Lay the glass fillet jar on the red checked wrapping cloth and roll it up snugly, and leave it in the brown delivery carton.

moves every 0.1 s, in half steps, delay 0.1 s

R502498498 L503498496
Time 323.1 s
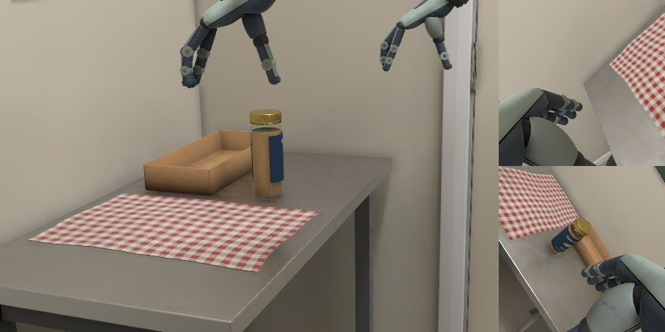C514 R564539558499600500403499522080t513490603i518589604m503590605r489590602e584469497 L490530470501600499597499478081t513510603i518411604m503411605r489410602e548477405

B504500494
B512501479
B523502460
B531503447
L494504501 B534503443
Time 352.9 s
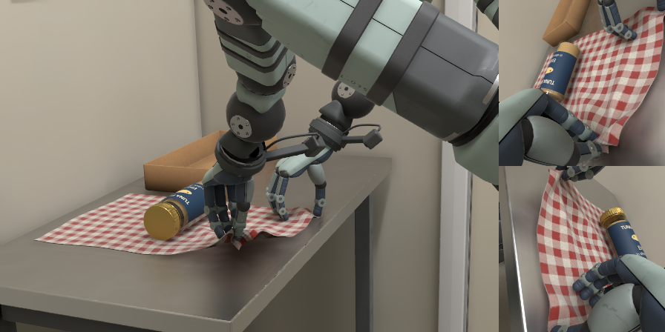C514 R510590525496600498403496477039t512510605i518562605m504562605r490562602e568483526 L488584486500600500546500411000t510471605i515461604m505461606r490462602e496499404

R499504496t501505500i500495500m500495500r500495500
R499504496t501505500i500495500m500495500r500495500
R499504496t501505500i500495500m500494500r500495500
R498504498t500506500i500495500m500494500r500495500
R498504498i500495500m500494500r500495500
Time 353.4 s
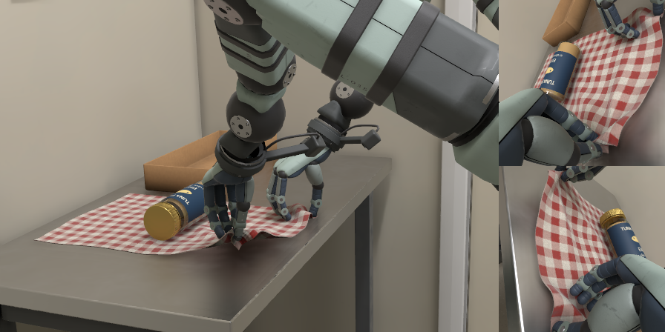C514 R510590525496600498403496477027t512515604i518555605m504554606r490555602e568483525 L488584486500600500546500411000t510471605i515461604m505461606r490462602e496499404

R499504496t500506500i500494500m500494500r500495500
Rt500506500i500494500m500494500r500495500
R501504496t501506500i500494500m500494500r500495500
R501504496t501506500i500494500m500494500r500495500
R498504498t501506500i500494500m500494500r500495500
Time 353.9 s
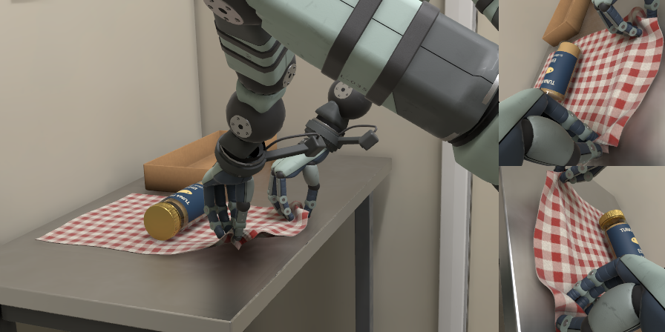C514 R509590524496600497403495477012t512522604i518547606m504546606r490547602e567483525 L488584486500600500546500411000t510471605i515461604m505461606r490462602e496499404

R498504498t500506500i500494499m500494499r500495500
Rt500506500i500494498m500494499r500495500
R501502496t500505500i500495498m500495499r500494500
Rt500505500m500496500
R502498498t500506500
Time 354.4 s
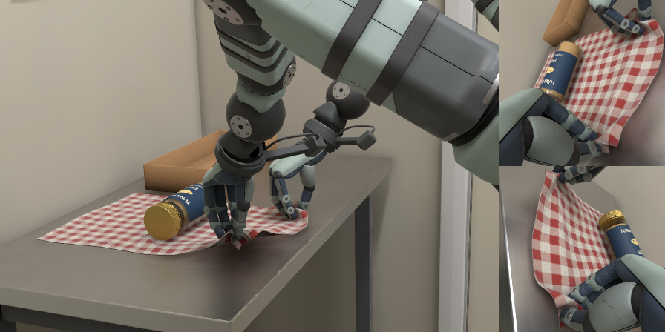C514 R508590524496600497403495477000t512528605i518540605m503540606r489540603e567483525 L488584486500600500546500411000t510471605i515461604m505461606r490462602e496499404

R502492498t500507500
R502486498t500508499
R500478500t501507499i499500501
R500472500t501511497i499498500m500496498
R498472500t502516495i499494498m501494497
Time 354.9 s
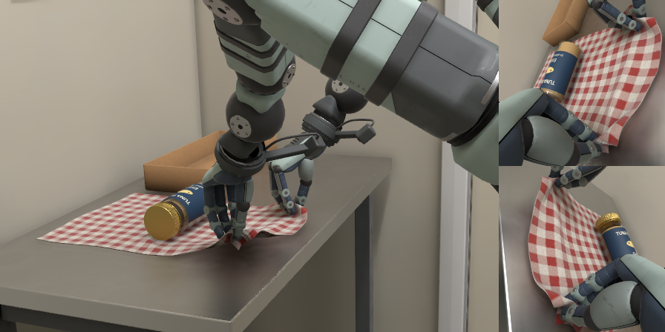C514 R508586524496600497403496477000t512530606i518542605m503540607r489539602e569481523 L488584487500600500546500411000t510471605i515461604m505461606r490462602e496499404

R498476500t502520493i499491496m501493496
R498484500
R500492500
hold
hold
R491482505 L491482503
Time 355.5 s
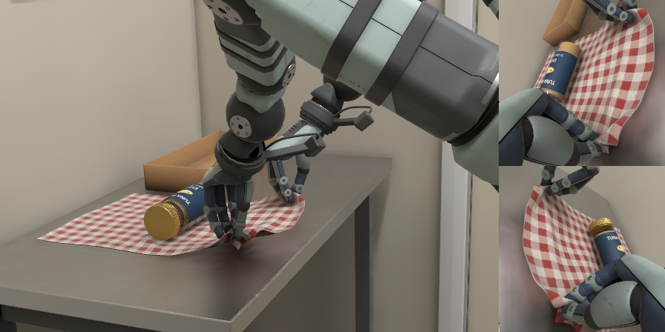C514 R507583524496600497403496477000t512532606i518542605m504541607r489539602e571479522 L488584487500600500546500411000t510471605i515461604m505461606r490462602e496499404

R482464511 L481464507
R468442521 L468440513
R459430528 L457428518
R446428534 L444426524
R437440539 L433438530
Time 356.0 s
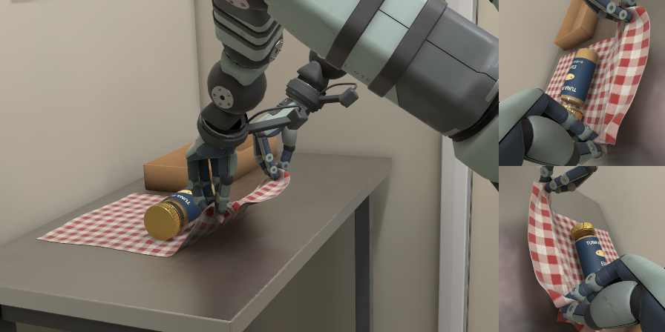C514 R500570529496600497403495477000t512532606i519542605m504541607r489539602e573477520 L480571490500600500546500411000t510471605i515461604m505461606r490462602e499494404

R426456543 L424456535
R420472544 L417474538
R419492542 L417494540
R423510539 L421510536
R430526536502500500500 L428526531
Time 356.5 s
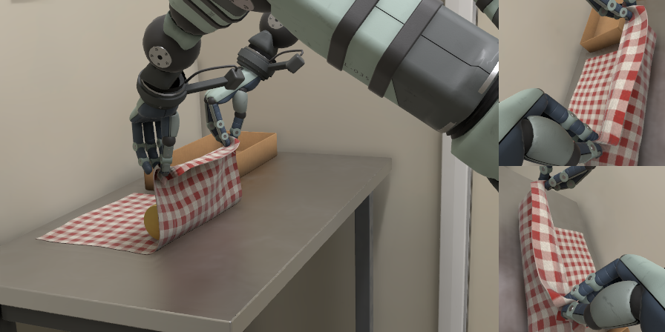C514 R480562540496600497403496477000t513532606i519542605m504541607r489539602e562487525 L460564500501600500546499411000t510471605i515461604m505461606r490462602e499500417

R437538531 L437536529502500502500
R450548525 L450548523
R465556517 L463556515500500502500
R482556509 L481558507
R493554503 L494554501
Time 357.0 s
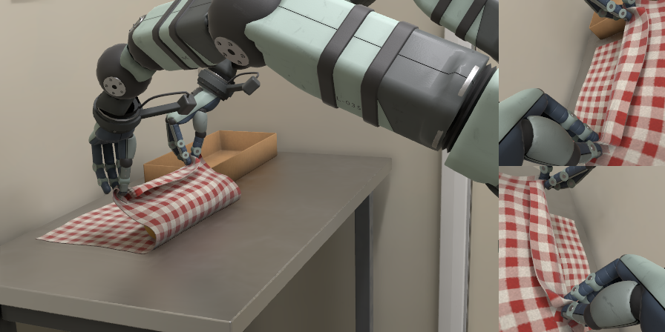C514 R466574547497600497403496477000t513532606i519542605m504541607r489539602e552502530 L446575507501600500546500411000t510471605i515461604m505461606r490462602e497513428

R505552497 L503550494
R513546492 L512546490
R526538486 L525540484
R538528480 L536528477e484500471
R548514475 L547514473
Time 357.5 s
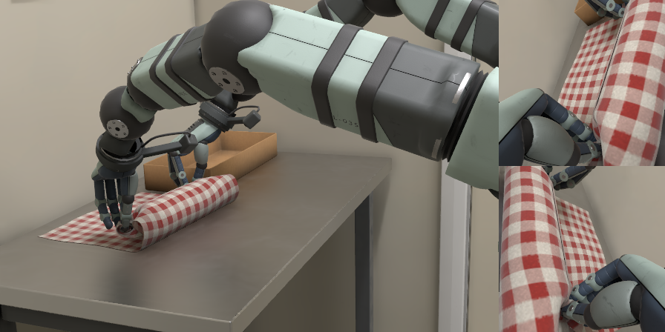C514 R468586546496600497403496478000t513532606i519542605m504541607r489539602e551504530 L449587506500600500546500411000t510471605i515461604m505461606r490462602e494516424

R555502472 L553502470
R559498471 L560498469
R561498471 L560498467
R559498471 L558500468
R555500472 L555500470
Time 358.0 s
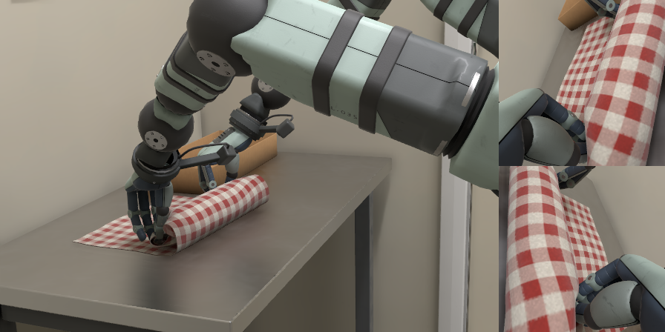C514 R482587539496600497403495477000t513532606i519542605m504541607r489539602e557493527 L463588499500600500546500411000t510471605i515461604m505461606r490462602e493509414

R546500475 L546500475
R535498481 L535498481
R520498491 L518498489
hold
hold
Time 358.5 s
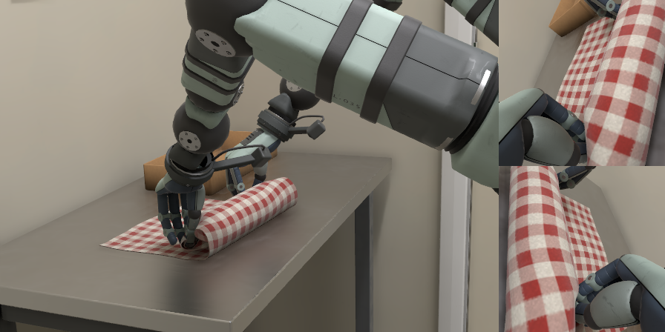C514 R491587534496600498403496477000t513532606i519542605m504541607r489539602e560489526 L471588494500600500546500411000t510471605i515461604m505461606r490462602e494506411

hold
R502498500t501517493
R500498502t501511495i499497498m500499497r499505500 L499498496t504487496i501504498m499500499r499495500
R497498506t500498498i499508500m499511500r499514501 L492498497t503499498i502491501m499489500r499488501
R497500508t500489499i500515500m500515499r499517501 L488500496t502508499i502483502m499484500r500481500
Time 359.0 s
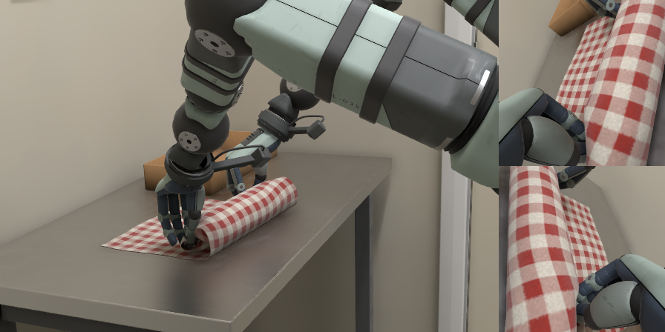C514 R490587535496600498403496477000t513533605i519543605m503542606r489540602e560490526 L471588494500600500546500411000t510471605i516460604m504460606r489460602e493506411

R496500510t500485500i499515499m500514499r500517501 L488500496t502510500i502481500r500487500
R495496507t500488501i499512500m500511499r501510499 L492496497t501511500i501485499m500488499r501492499
R497478508i499505500m500505500 L493482495t500505500i500493499r500495500
R501458508t500499500 L493462493i500499500m500497500
R505432507499502504500i500499500 L490438486r500497500e505480479
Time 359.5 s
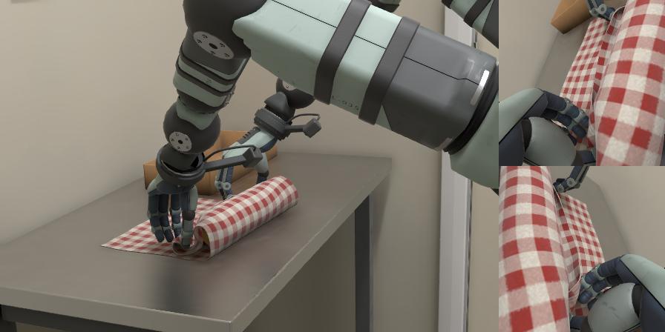C514 R489585538496600498403496477026t513520605i517560605m503558605r489559602e562489527 L468586493500600500546500411027t513480604i518440605m504441605r489443602e494505409

R510420498499504508500 L492424476
R517440458500510516500 L497424453
R523472417498516526500 L508432432
R527492389499518532500 L517442414
R528498385499520534500 L523450406
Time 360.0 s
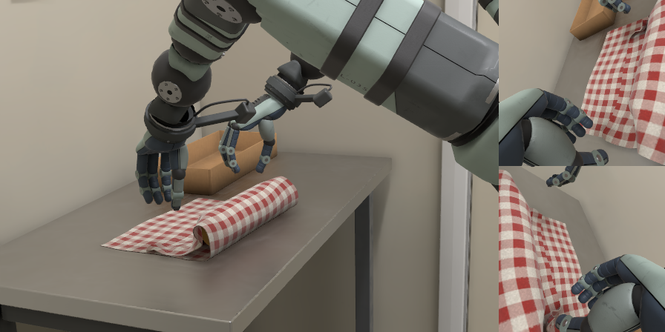C514 R493572528482598497403482486026t513520604i517559605m503558605r489559602e571478519 L467569483500600500546500411026t512481604i518442605m504442605r489441602e497495394

R532510398499520534500 L525454407
R535522416499518532500 L524456413
R537532445498516528500 L521466430500500498500
R533532471499512520500 L516476450
R520520491500508512500 L508488475
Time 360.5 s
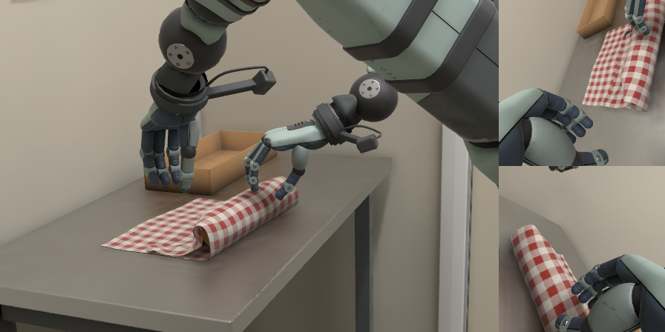C514 R501576506456590501410456501026t513520604i517559605m503558605r489559602e566481520 L473558461500600501546501411026t512481604i518442605m504442605r489441602e504491373

hold
hold
R502498500
hold
hold
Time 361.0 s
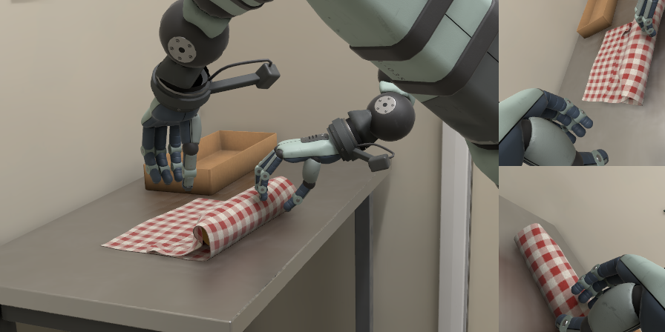C514 R502578506453588502412453503026t513520604i517559605m503558605r489559602e565483523 L473557459500600500546500411026t512481604i518442605m504442605r489441602e504491372

L502498500
hold
R504500501 L504496501
hold
hold
hold
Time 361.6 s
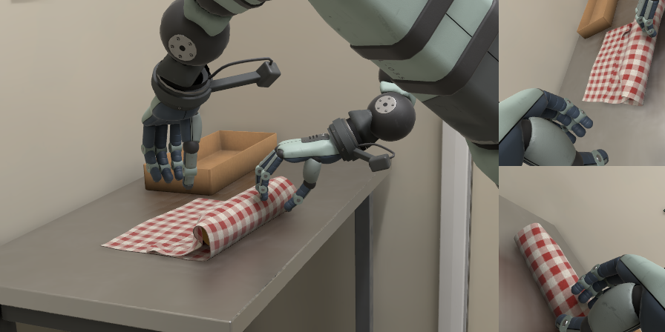C514 R502578506453588502412453503026t513520604i517559605m503558605r489559602e566483523 L473557460500600500546500411026t512481604i518442605m504442605r489441602e504491372

hold
Rt503501500i501504501m500501500
Rt524513498i501520500m500510502r500504501
Rt540530487i503541492m500529503r499521502
Rt540545474i504549483m500554492r498538497
Rt519552463i504542477m501554484r497549486
Rt496544467i502524483m501542479r497542479
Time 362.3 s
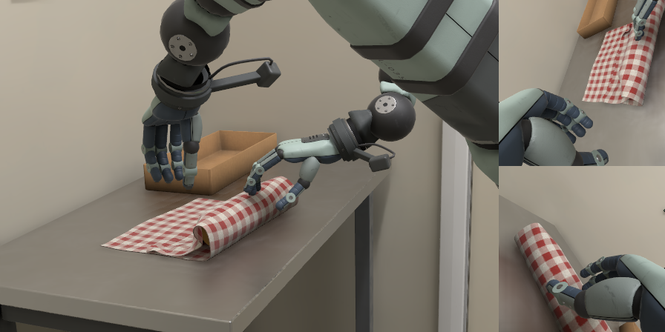C514 R502578506453588502412453503035t556552590i521602597m503597606r488586603e566483523 L473557459500600500546500411026t512481604i518442605m504442605r489441602e504491372

Rt488528478
Rt490512491i500505495m500509491
Rt494503499r499505495
R502508500t498501500m500502497
R502526500498504502500
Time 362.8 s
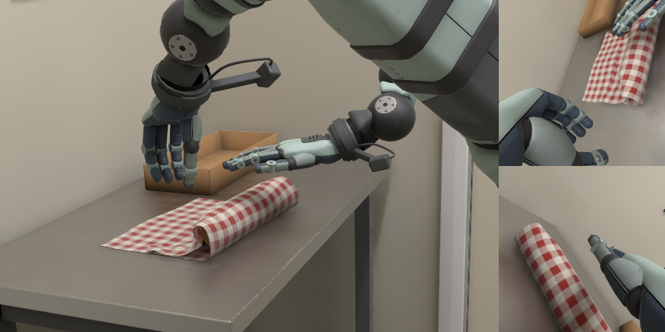C514 R502578506453588502412453503023t547587562i522620582m504626589r485621583e565484524 L473557459500600500546500411026t512481604i518442605m504442605r489441602e504491372

R500544500496508501500m500503497
R500554500496508501500
R500550500498506502500m500502497
R504536501m500502497
R497520504m500501499
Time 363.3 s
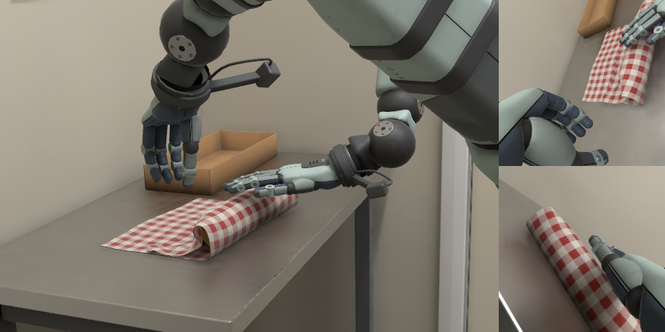C514 R502590507453588502412453510024t547587562i522620581m504629586r485622582e558500535 L473557460500600500546500411026t512481604i518442605m504442605r489441602e504491372

R486508510m499500500
R469504519i500499502m500499501
R451502531i500498503
R435500539 L500500500
R426498545i500497503
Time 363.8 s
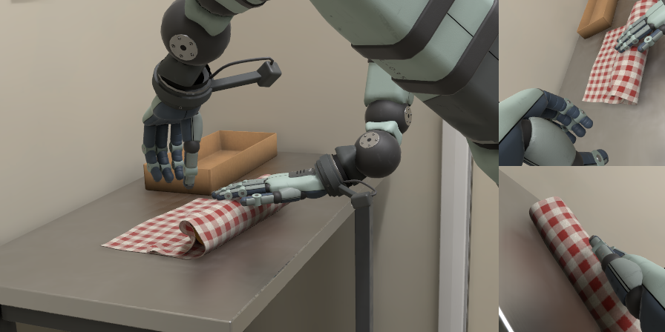C514 R493591511452588502413452509025t547588562i522622580m504629586r485622582e556498531 L473557459500600500546500411026t512481604i518442605m504442605r489441602e504491372

R419498550
R417500552e484518500
R417502550t499499502i500501499e479528503
R417504550
R417506550
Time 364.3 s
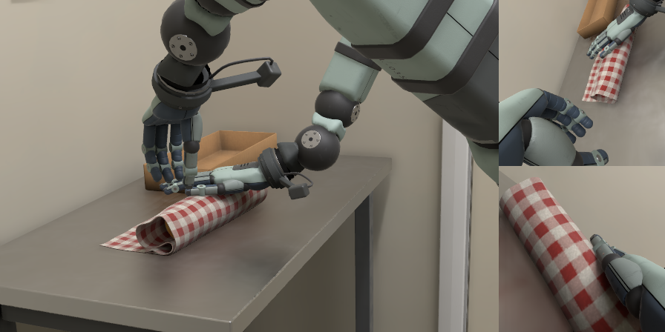C514 R471590524452587502413452510023t546588561i522620582m504629586r485622582e552502530 L474557459500600500546500411026t512481604i518442605m504442605r489441602e504491372

R418508548t500499502
R420510546t501499502
R429508540
R442506532
R458504522t501499500
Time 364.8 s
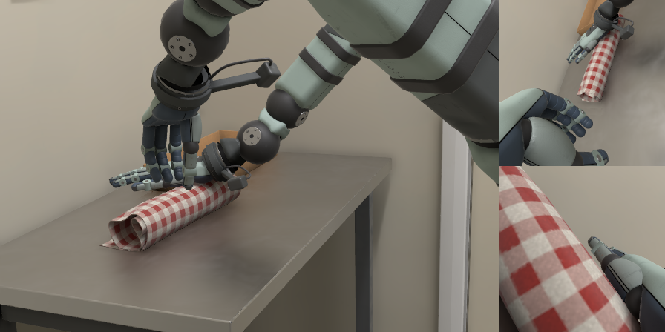C514 R451591536453588502412453510025t547587564i522620582m504629586r485622582e545512529 L473557460500600500546500411026t512481604i518442605m504442605r489441602e504491372

R478496511502500502500t501500499
R493486505t500501499
R511476494
R535470481
R560476467
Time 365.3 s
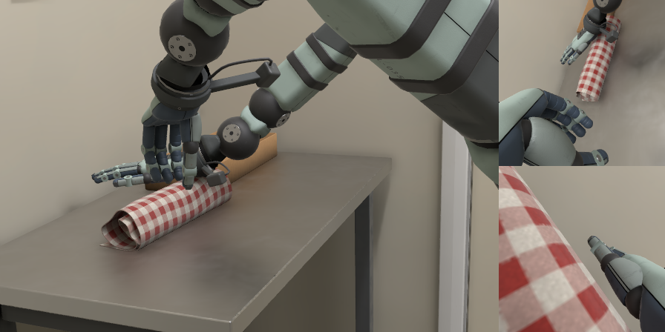C514 R448588538452588502413452510025t547587563i522620582m504629586r485622582e546510529 L473557460500600500546500411026t512481604i518442605m504442605r489441602e504491372

R577486457
R586494453
R589498451
R578498455e528470504
R564498463
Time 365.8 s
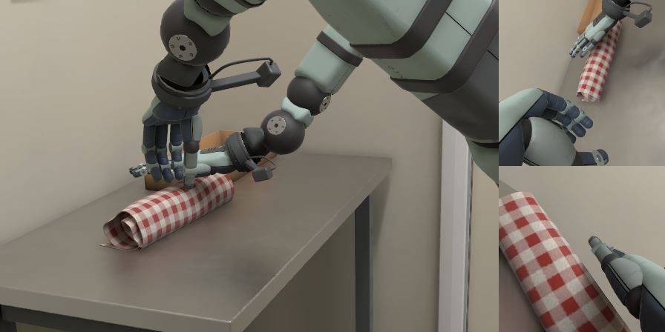C514 R468585526452588503413452510025t547587563i522620582m504629586r485622582e554498529 L473557460500600500546500411026t512481604i518442605m504442605r489441602e504491372

R542498476
R520498489
hold
hold
hold
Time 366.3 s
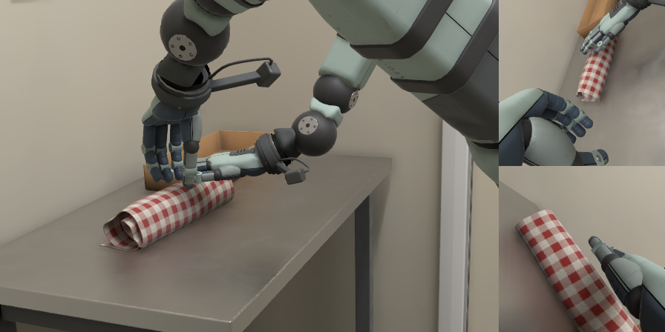C514 R475585522452588502413452509025t547587563i522620582m504629586r485622582e556496529 L473557460500600500546500411026t512481604i518442605m504442605r489441602e504491372

R505514497
R505528493
R505534495
R500524498
R491512507
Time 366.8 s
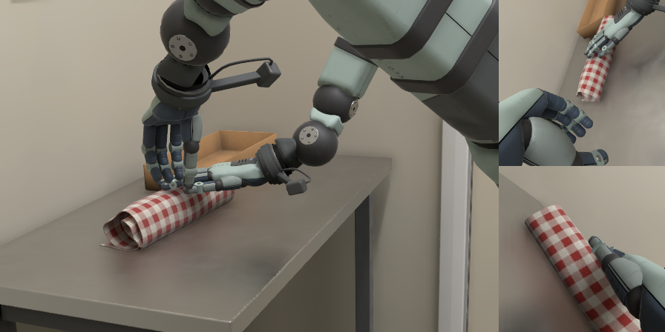C514 R475590521452588502413452510025t547587563i522621581m504629585r485622582e553500530 L473557460500600500546500411026t512481604i518442605m504442605r489441602e504491372

R480506513
R458504526r501499501
R438504535
R425502543i501497503
R418500548i501496504
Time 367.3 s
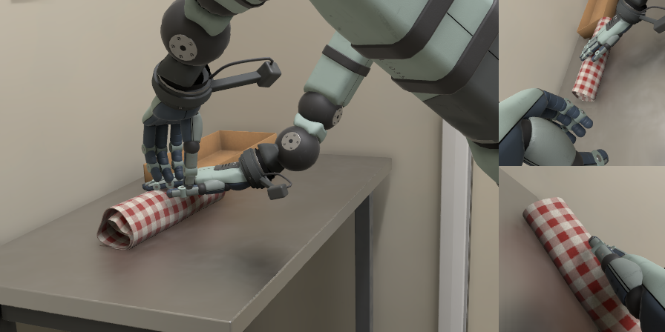C514 R465591527452587502413452510026t547587563i522622579m504629585r486621582e549505529 L473557460500600500546500411026t512481604i518442605m504442605r489441602e504491372

R415498550
R415502550i500500501
R420506546i500501499
R431506538
R449506529t500498503i500501498
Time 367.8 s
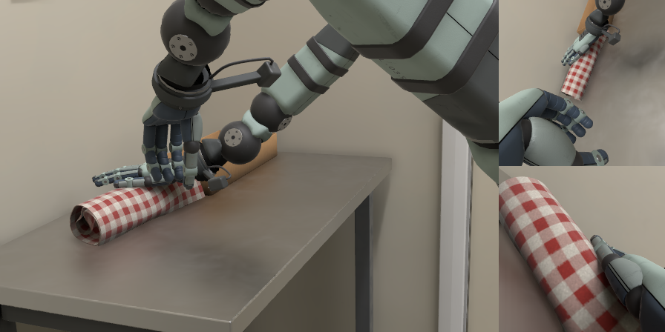C514 R443590540451587502413452510024t546588561i523620582m504629585r486621582e542519528 L473557460500600500546500411026t512481604i518442605m504442605r489441602e504491372

R467506519502498498500i500502497
R482494509t501499501i500502497
R496480501500502498500
R509460491499512494500
R521444485500522490500t500500499
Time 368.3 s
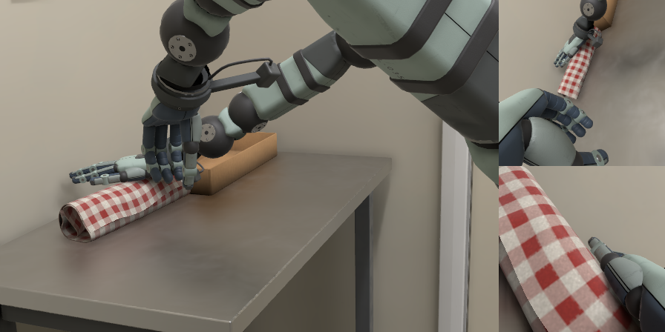C514 R436588544454589502412454511024t547587564i523618584m504629585r486621582e541520526 L473557460500600500546500411026t512481604i518442605m504442605r489441602e504491372

R530442478499530484500t500501499
R534448479497534481500
R532452479497534479500
R529454480497534479500
R525460482499530484500
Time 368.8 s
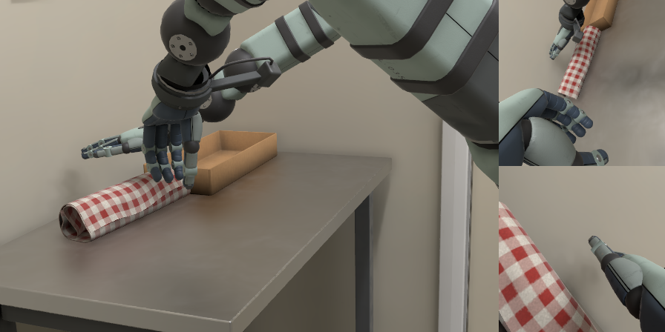C514 R444575538469595510412468535024t547587562i523618584m504629585r486621582e543502516 L473557459500600500546500411026t512481604i518442605m504442605r489441602e504491372

R522466487498524486500
R513480492499514492500
R506492499
hold
hold
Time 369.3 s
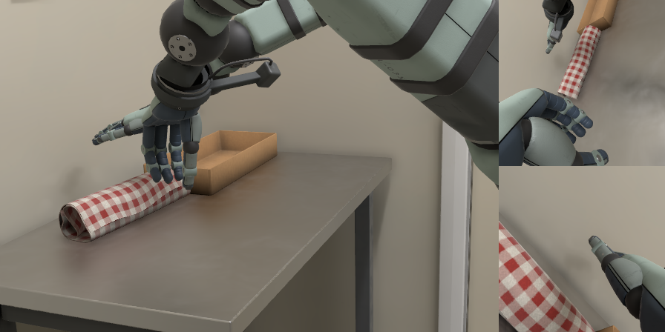C514 R447570536479597512416476548024t547587562i523618584m504629585r486621582e543499511 L473557459500600500546500411026t512481604i518442605m504442605r489441602e504491372

hold
Ri500499500
Rt509493503i499496504m500498502
Rt519472517i497488511m500489510r500496505
Rt512447532i496479515m500477516r502486513
Rt484427539i496478514m500466517r503481515
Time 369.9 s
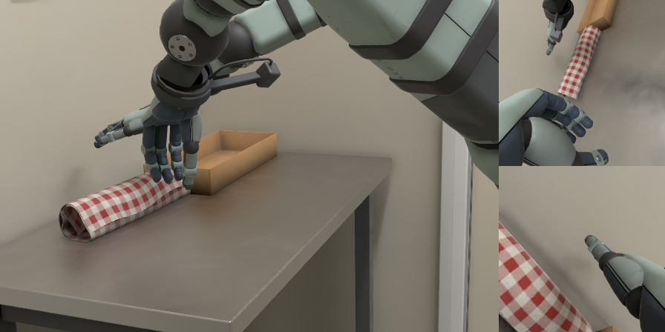C514 R447570536479597512416475548029t560575571i521610592m504623591r486620584e543499511 L473557459500600500546500411026t512481604i518442605m504442605r489441602e504491372

Rt451424527i498483509r503480513
Rm500483505r502481509
Rt470470500m500493501r501486505
hold
R502502500t495496499
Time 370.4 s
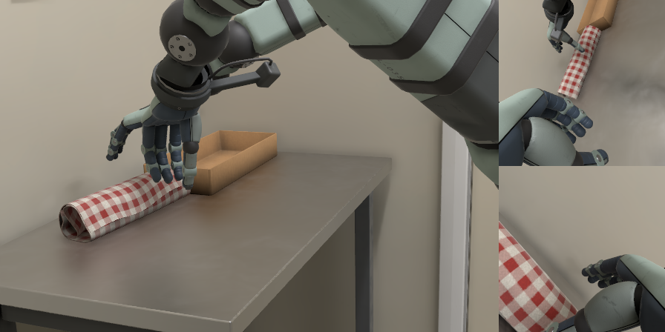C514 R447570536479597512416475548080t517492604i518590604m504591605r489592601e543499511 L473557459500600500546500411026t512481604i518442605m504442605r489441602e504491372

R494514501
R485530504
R483546505
R485552508
R489550506
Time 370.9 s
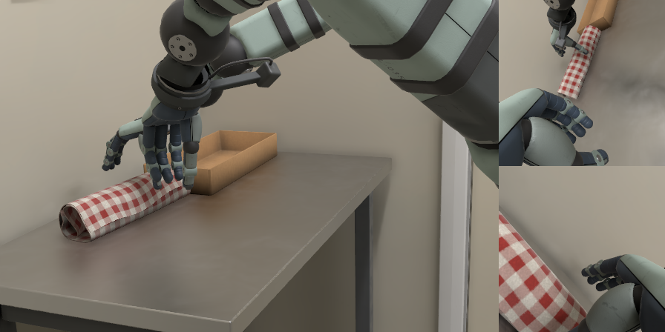C514 R444577537479597512416476548080t513490603i518590604m504590605r489590602e539507511 L473557459500600500546500411026t512481604i518442605m504442605r489441602e504491372

R493546505
R495536503500500500500
R497526504
R500512502
hold
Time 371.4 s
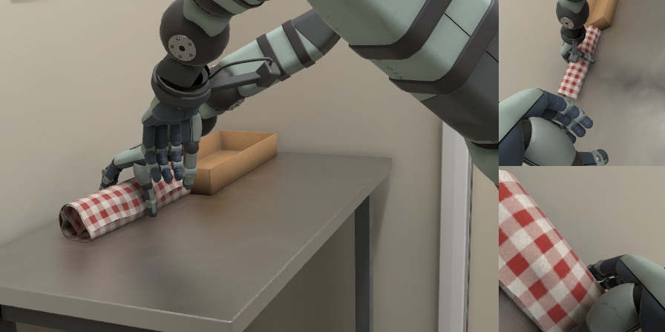C514 R442587538479597512416476548080t513490603i518590604m504590605r489590602e536514511 L473557459500600500546500411026t512481604i518442605m504442605r489441602e504491372

hold
hold
hold
hold
hold
R504498501
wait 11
Rt500506501i500494501m499497500r500497501
Rt500509501i500491501m499495500r500494501
Rm500495500
Rt500506500i500494500m500495500r500495500
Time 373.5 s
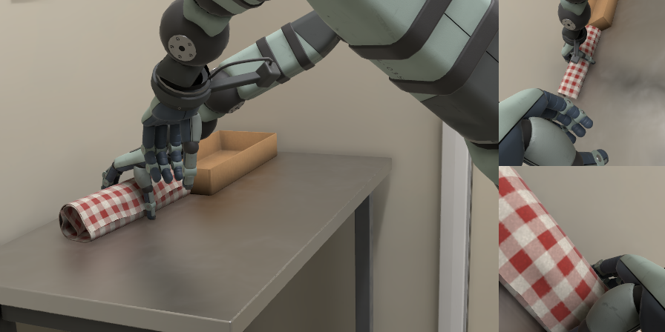C514 R442587538479597512416476549076t513496604i518582605m503587605r489586602e536514511 L473557459500600500546500411026t512481604i518442605m504442605r489441602e504491372

Rt499506500i500494500m500495500r500496500
Rt499506500i500494500m500495500r500496500
Rt500506500i500494500m500495500r500496500
Rt500506500i500494500m500495500r500496500
Rt500506500i500494500m500495500r500496500
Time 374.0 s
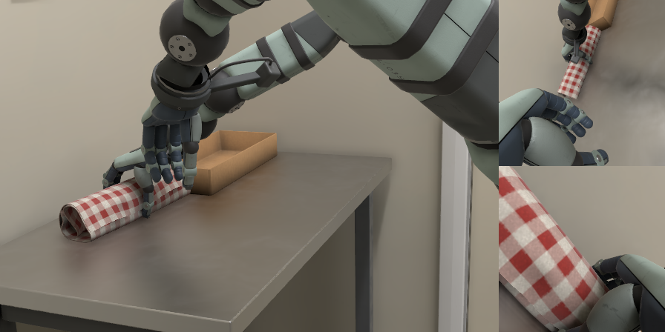C514 R442587538479597512416476549060t513504604i518574605m503580605r489580602e536514511 L473557459500600500546500411026t512481604i518442605m504442605r489441602e504491372

Ri500494500m500495500r500496500
Rt500505500i500494500m500495500r500496500
Rt500501500i500499500m500495500r500496500
Rm500495500r500496500
Rt500501500m500495500r500495500
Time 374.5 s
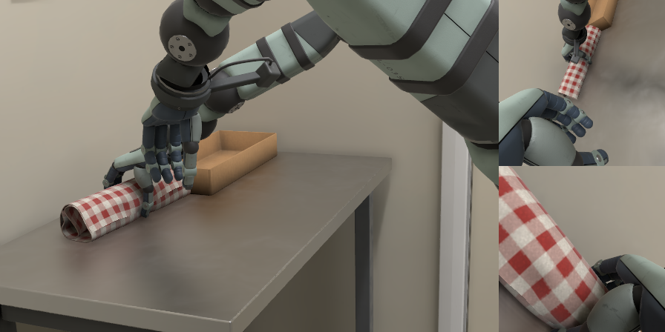C514 R442587538479597512416476549055t512505604i518573605m503573605r489574602e536514511 L473557459500600500546500411026t512481604i518442605m504442605r489441602e504491372

Rm500495500r500495500
Rm500495500r500495500
Rt500502500m500495500r500495500
Rm500495500
Rm500495500r500495500
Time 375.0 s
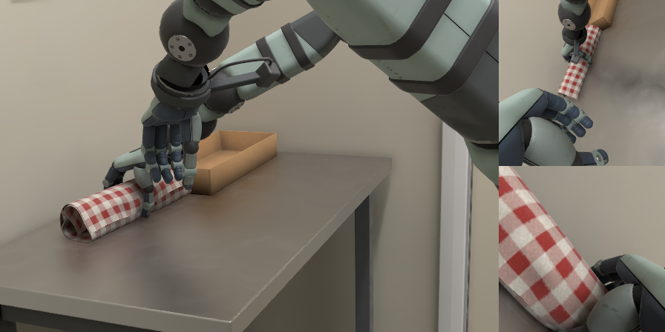C514 R442587538479597512416476548055t513503604i518572605m503570606r489570603e536514511 L473557459500600500546500411026t512481604i518442605m504442605r489441602e504491372

Rm500494499r500495499
hold
Rr500495499
Rt500514500i500493500m500496499
Rt501532496i499483499m501491498
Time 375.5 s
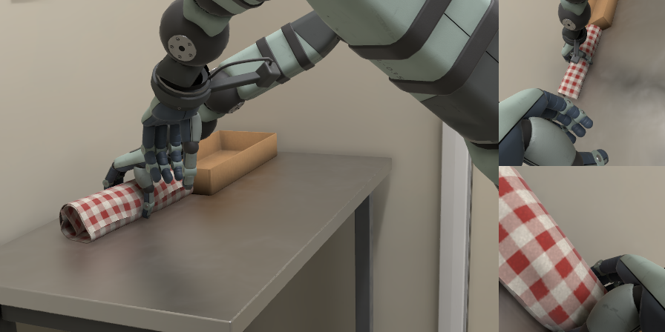C514 R442587538479597512416476548055t514502604i518572605m503568605r489568602e536514511 L473557459500600500546500411026t512481604i518442605m504442605r489441602e504491372

Rt503548487i499475495m501486496r501494499
Rt503550485i499474494m501484496r501493499
R504490501i499473494r501493499
R504472503t503548484m501483496
R503446505i500472494
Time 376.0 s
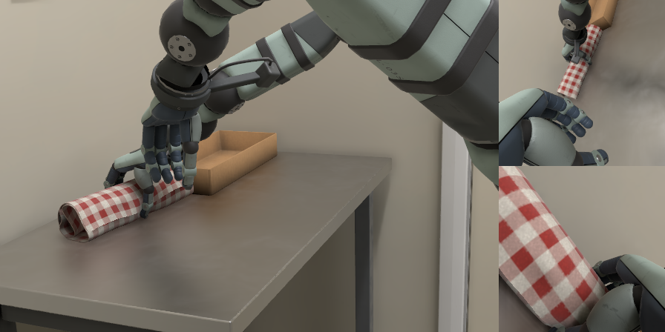C514 R442587538479597512416476548051t514506604i517570605m503569606r489569602e536513511 L473557460500600500546500411026t512481604i518442605m504442605r489441602e504491372

R508418511i500471493m501482495
R516406525t503548483r501493499
R530428555500496502500
R544466582500494502500
R549488599500492502500m501481495
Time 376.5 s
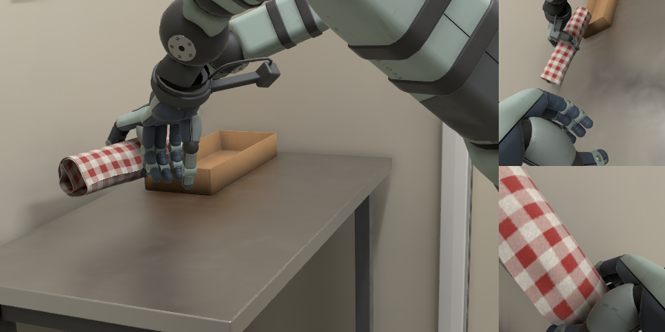C514 R446570546478597512415475547050t516507604i517571605m503569606r489569602e544502517 L473557459500600501546500411026t512481604i518442605m504442605r489441602e504491372

R549494601500492502500
R551496599500492502500e538512571
R552496597500492502500
R550494597500492502500
R550496595502492502500
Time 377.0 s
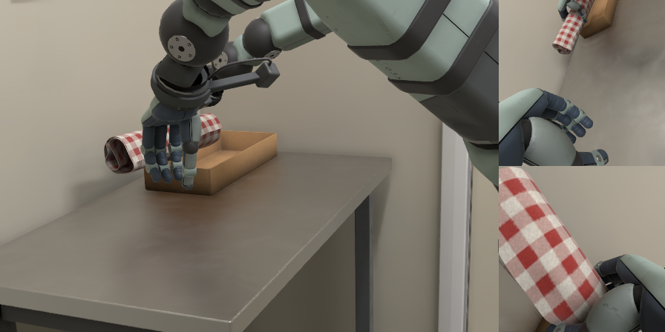C514 R458569573476596511413474541050t517507604i517571605m503569606r489569602e554504534 L473557460500600500546500411026t512481604i518442605m504442605r489441602e504491372

R548496595502492502500
R548496595500492502500
R546494592500492502500
R545494588502492502500
R536494570502494502500
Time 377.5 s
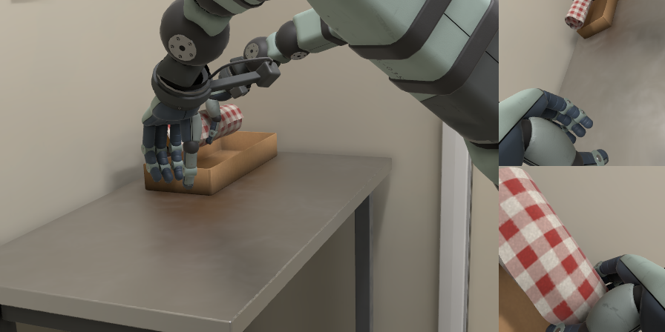C514 R470570599474596510411472535050t517508604i517571605m503569606r489569602e561514546 L473557460500600500546500411026t512481604i518442605m504442605r489441602e504491372

R527494549500496502500
R515494521500498500500
hold
hold
hold
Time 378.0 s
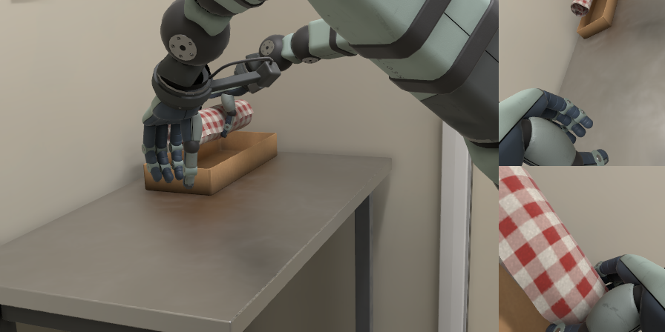C514 R474570608473596509410471532050t517508604i516571605m503569606r489569602e562519549 L473557460500600500546500411026t512481604i518442605m504442605r489441602e504491372

R503494496
hold
hold
R503506494
R505518495
